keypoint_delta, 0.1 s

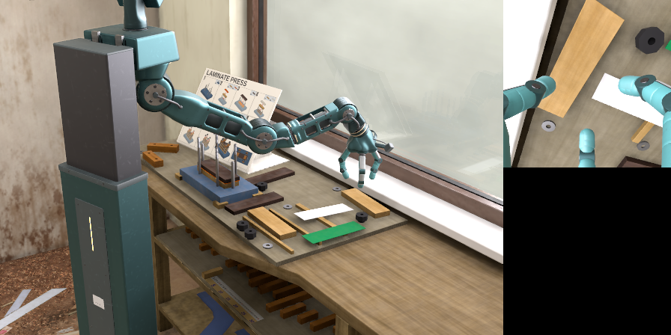R 338 810 1942, 0 100 0, -91 0 -42, 74, tips 0 -46 152, 39 23 152, -39 23 152. Base. Camera 926, 0 37 93, 100 0 0

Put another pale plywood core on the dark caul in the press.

R500521500504500502496500498t500499500i500500501m499500500 B500500500
